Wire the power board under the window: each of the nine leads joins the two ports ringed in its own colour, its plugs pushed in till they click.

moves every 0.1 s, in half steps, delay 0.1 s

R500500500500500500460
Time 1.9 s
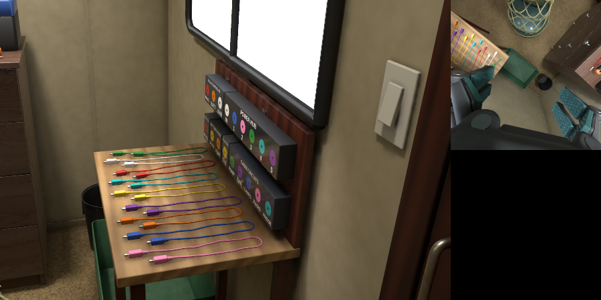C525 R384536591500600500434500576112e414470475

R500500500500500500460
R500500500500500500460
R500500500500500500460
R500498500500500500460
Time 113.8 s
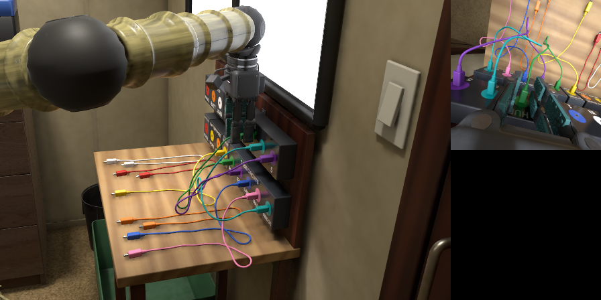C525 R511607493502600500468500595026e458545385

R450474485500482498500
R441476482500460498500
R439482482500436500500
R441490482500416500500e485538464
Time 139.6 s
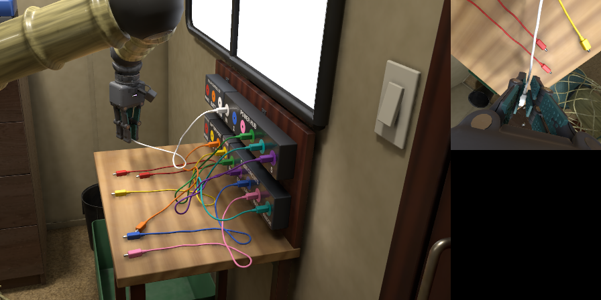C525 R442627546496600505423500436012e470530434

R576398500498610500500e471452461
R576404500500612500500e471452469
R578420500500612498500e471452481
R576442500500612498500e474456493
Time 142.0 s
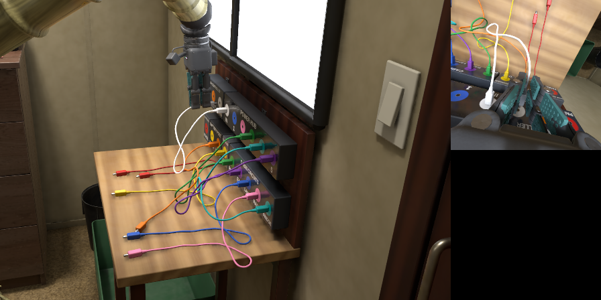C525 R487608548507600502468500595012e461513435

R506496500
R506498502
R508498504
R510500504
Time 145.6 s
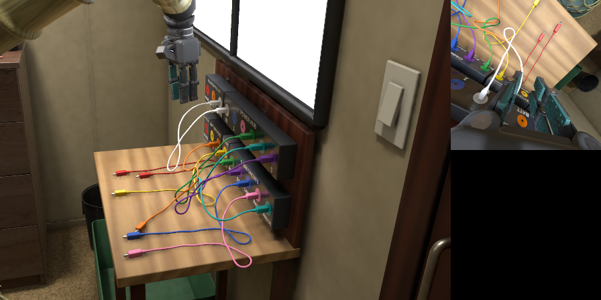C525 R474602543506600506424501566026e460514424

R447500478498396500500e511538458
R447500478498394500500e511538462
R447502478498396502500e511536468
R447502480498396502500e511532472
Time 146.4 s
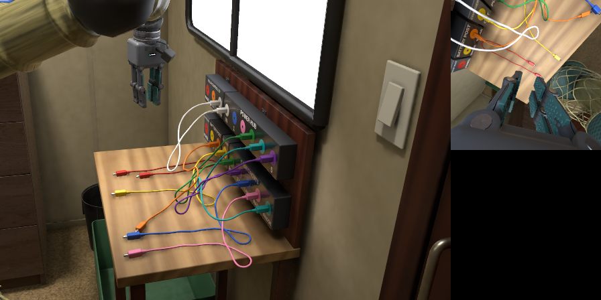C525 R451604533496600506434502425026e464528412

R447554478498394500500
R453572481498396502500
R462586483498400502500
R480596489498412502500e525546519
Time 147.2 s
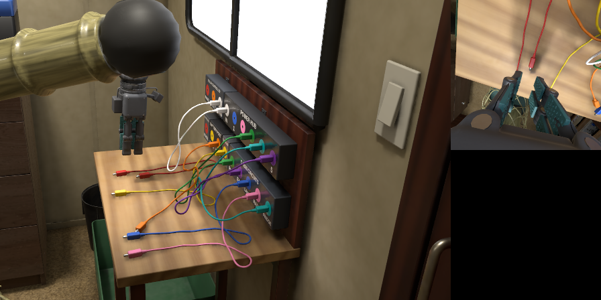C525 R447639530494600496543499410026e473544421

R561550520
R550530517502500498500
R534510513
R518500509
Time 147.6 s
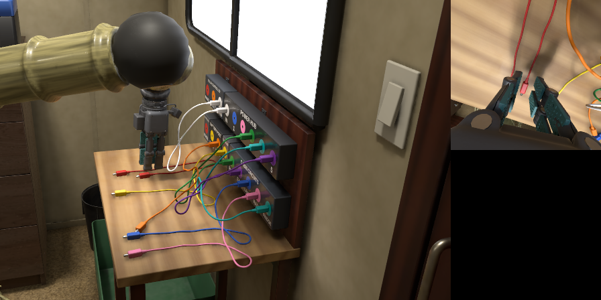C525 R458646534494600497544500410026e474548424

hold
R500498500
hold
hold
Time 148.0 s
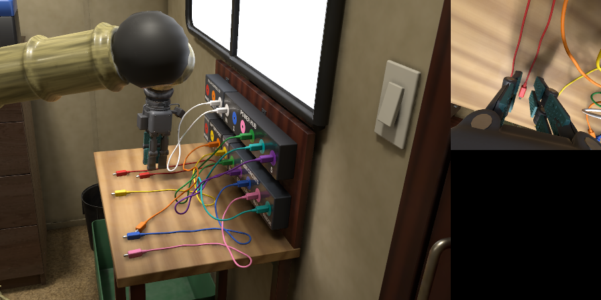C525 R458646534494600497544500410026e474548424

R498506500500504500495
R498514498500506500500
R498524496500506502500
R498530496498506502500
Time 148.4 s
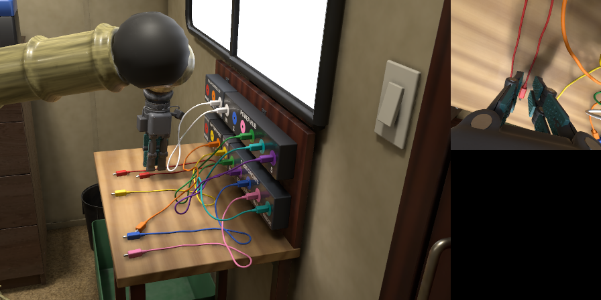C525 R458649533493600497541500409021e475549424

R500526498
R500516500
R500506500
R498502500
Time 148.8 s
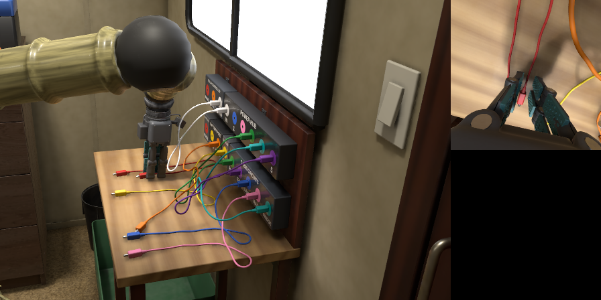C525 R458653533493600496540499408021e475550425

R500500500500500500479
hold
hold
R498500502
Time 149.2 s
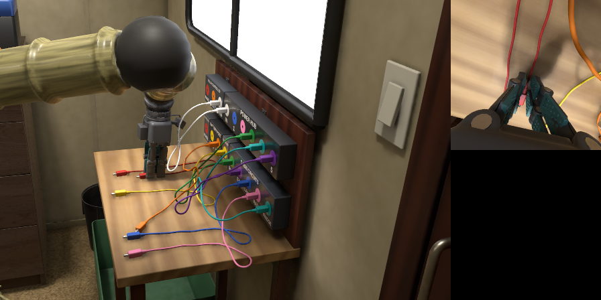C525 R458653533493600496540499408012e475550425

hold
hold
hold
R500490500e500506492
R500474500e496496488
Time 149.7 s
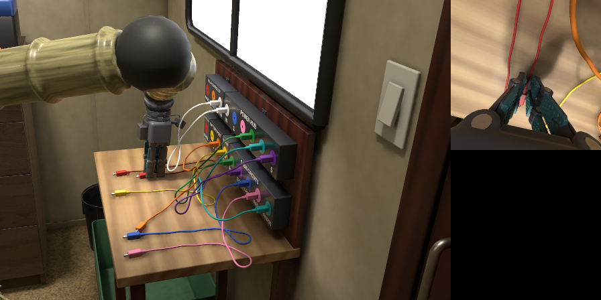C525 R458653533493600496540499408012e475551425

R500450500e492484484
R498428500500502500500e489474482
R498408504500506500500e487466482
R500398508500516500500e484460486
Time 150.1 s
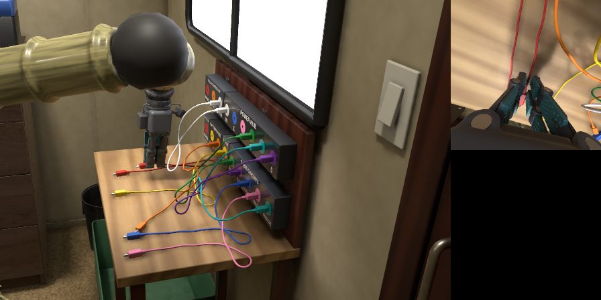C525 R458641533493600497539500408012e473546421

R500394516498538500500e486458494
R501394524498560502500
R503396536500584502500
R503402542500602502500
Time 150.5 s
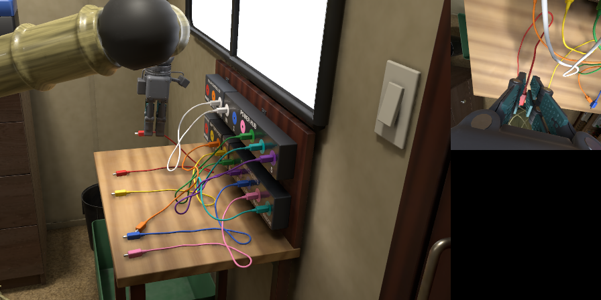C525 R459618537492600499506500400012e470535421

R501420546500608502500e481446519
R501440544500606500500e483452522
R503466544502604500500e485456526
R503484542502604500500e485456530
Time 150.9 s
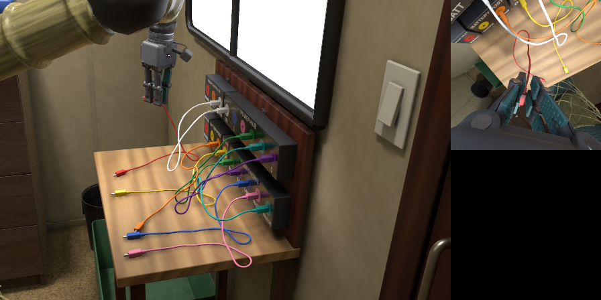C525 R459603546493600506433500425012e466524426

R503500540502602500500e485458534
R503510540502598500500e483458540
R503524540502596500500e485460548
R503542538502596500500e486462558
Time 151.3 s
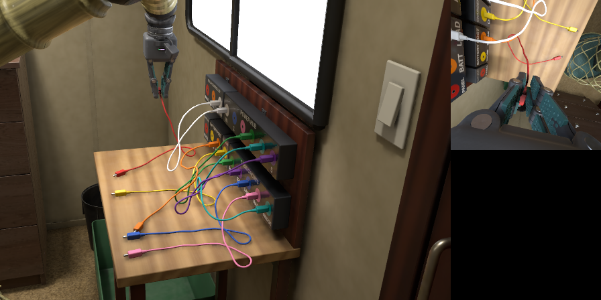C525 R460604555499599511401500490012e462515435

R503558538502596498500e486464568
R507574540502596498500e486472584
R513586542502596498500e487478598
R527592545502594498500e491490606
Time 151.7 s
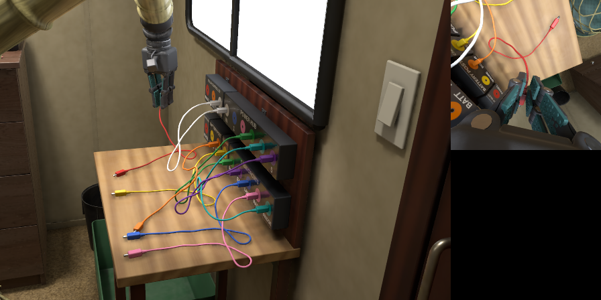C525 R461617563506599510418500557012e460509452

R543592547502588498500e495504610
R553576544502568498500e499516592
R557554536500544498500e504524564
R545530523500524498500
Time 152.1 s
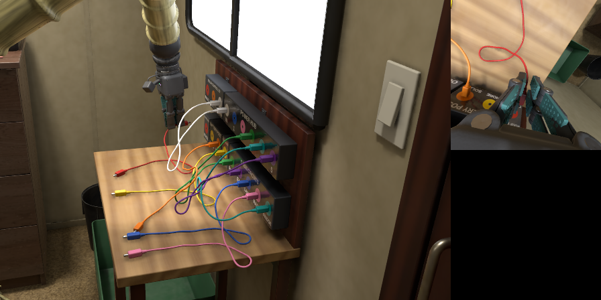C525 R471635573511599505462500592012e459512472

R530512511
R514500504
R504498502
hold
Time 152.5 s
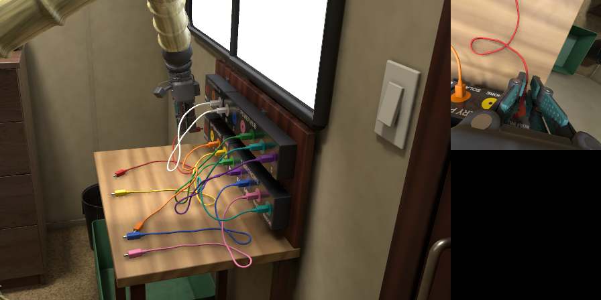C525 R476637575512599504469500595012e460514474

hold
hold
R502498500
R506498502500500502500
R508498504
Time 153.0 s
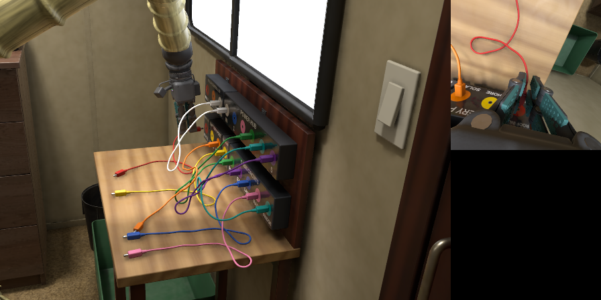C525 R477637576512599504468500595012e460514474

R510500504
R510500504
R508500504
R508498504
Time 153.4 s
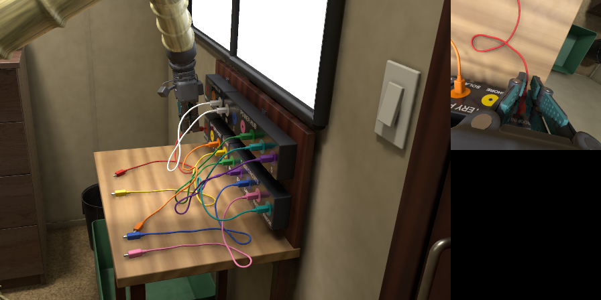C525 R479637577511599504469500595012e461515475

R510498504
R512498504
R514500504
R516500506
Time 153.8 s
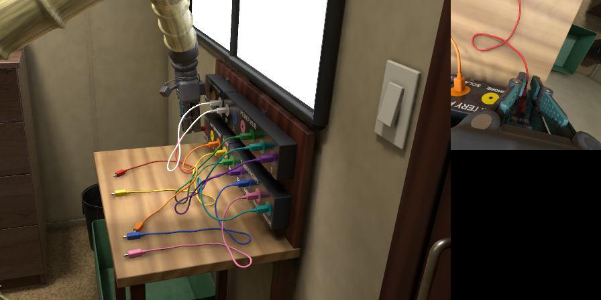C525 R480637577510599503468500595012e461516475

R518500507
R518500507
R520500507
R522500507
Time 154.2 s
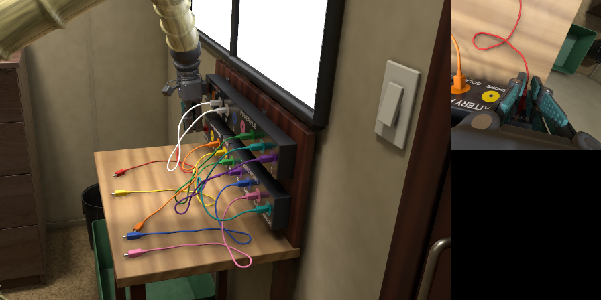C525 R481637577510599503468500595012e461517475

R502502502500500500500
R500502500502500496500
hold
hold
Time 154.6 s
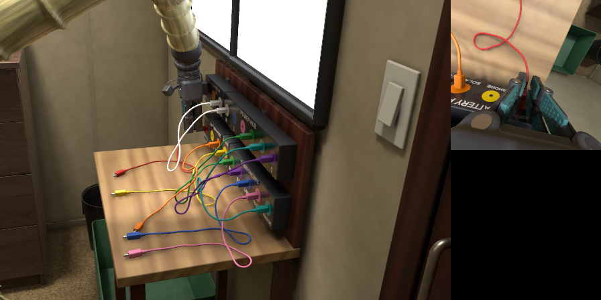C525 R481637577511599504468500595012e461515475

hold
hold
R500500500
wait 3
R500500500500500500514
hold
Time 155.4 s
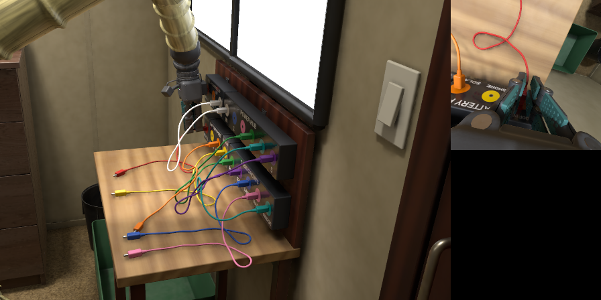C525 R481637577511599504468500595012e461515475

hold
hold
hold
R494492500
R488482498502500498500
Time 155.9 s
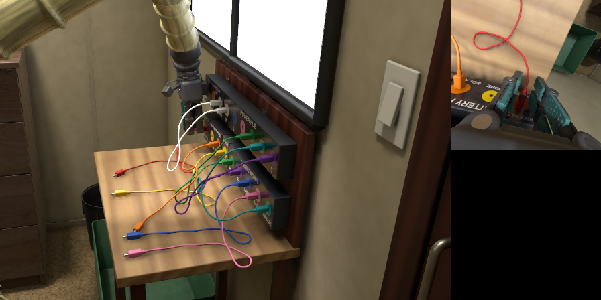C525 R481637577511599504468500595026e461515475

R472460487502492498500
R457440475500482500500e487466452
R451418459498464500500e490468422
R454406445498442502500e497476396
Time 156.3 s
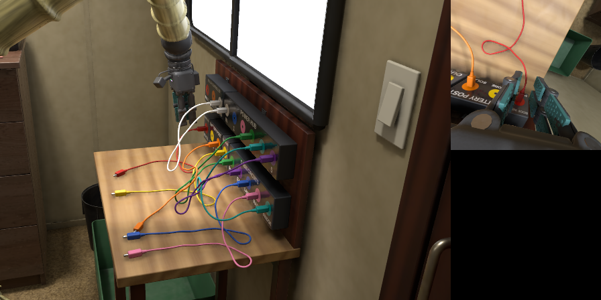C525 R473625572511599506455500589026e458508465

R460404435498420502500e504494376
R468412427498406502500e510514370
R472430425496398502500e514532374
R472446425496396502500e513540386
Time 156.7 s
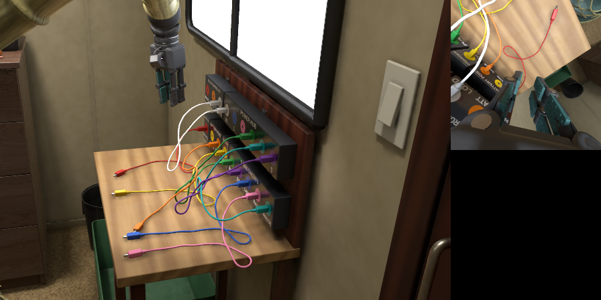C525 R465606557506599511410500543026e459510438

R472468425496396502500e513548398
R472484423496396500500e513554408
R472502423496394500500e513558416
R472518421496394502500e512562424
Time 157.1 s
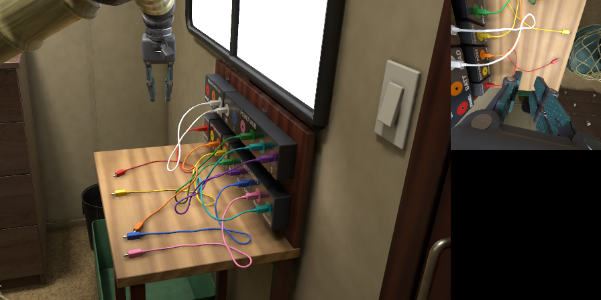C525 R459602541498599510405502468026e462521418

R472536421496392502500e512568430
R472558421498392500500e510572434
R472580419498392500500e508574440
R470594419498392500500e506574444
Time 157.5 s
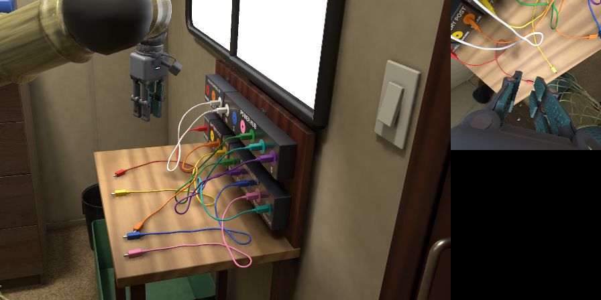C525 R454614524493600505456501410026e464536403

R472600425498398498500e503568452
R478600435498412498500e503562462
R482596449498430500500
R487586468498454500500
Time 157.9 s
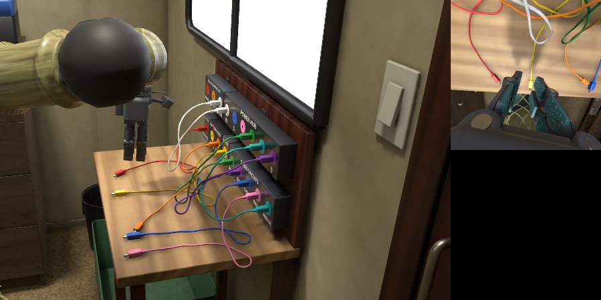C525 R449635510493600499520500402026e464549395

R492566484500474500500
R498542494
R498524498
hold
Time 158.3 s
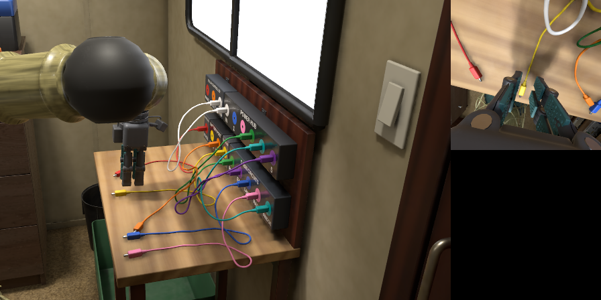C525 R448646507493600498531500405026e466552395

R500500502
R500498502
hold
R498502502500500500495
R498508502
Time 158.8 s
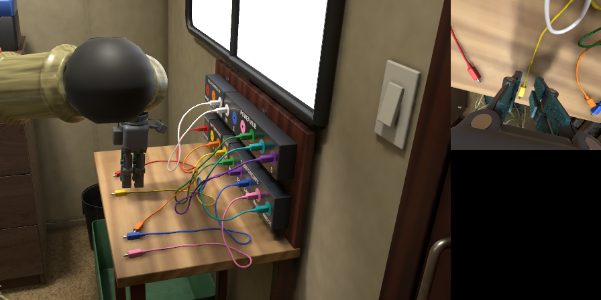C525 R448646507493600498531501405026e466552395

R498516500498502500500
R498526500e508512508
R498530500
R498524500
